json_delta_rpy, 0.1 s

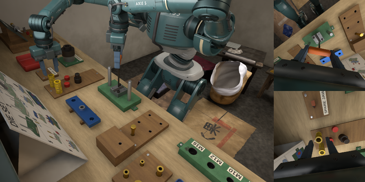R 551 -234 89, 0 0 -100, -100 -1 0, 42. L 365 10 193, 0 0 -100, 71 71 0, 69. Base. Camera 796 547 573, -57 -55 -61, -74 67 7

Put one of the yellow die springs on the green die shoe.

{"left": {"position": {"x": 3.1, "y": 2.6, "z": 0.6}, "rotation": {"roll": 0.1, "pitch": 0.0, "yaw": 12.3}, "grip": 0.54}}
